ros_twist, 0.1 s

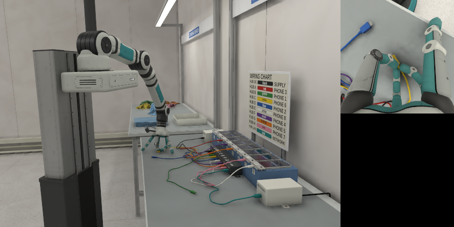R 151 530 857, -2 -33 -95, 7 94 -33, 8, tips 0 -10 130, 97 -32 142, 9 10 132, -9 9 132, -97 -31 142. Base. Camera 698 -1101 1366, -27 95 -16, 96 27 -3

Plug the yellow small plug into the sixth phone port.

twist: {linear: {x: 0.013, y: -0.025, z: 0.077}, angular: {x: -0.11, y: -0.01, z: 0.09}}
gripper: {position: 0.004}
thumb: {thumb_x: 0.000, thumb_y: 0.000, thumb_z: 0.000}
index: {index_x: 0.000, index_y: 0.000, index_z: 0.000}
middle: {middle_x: 0.000, middle_y: 0.000, middle_z: 0.000}
ring: {ring_x: 0.000, ring_y: 0.000, ring_z: 0.000}
little: {little_x: 0.030, little_y: 0.006, little_z: 0.020}
cmd_vel: {linear: {x: 0.000, y: 0.000}, angular: {z: 0.00}}
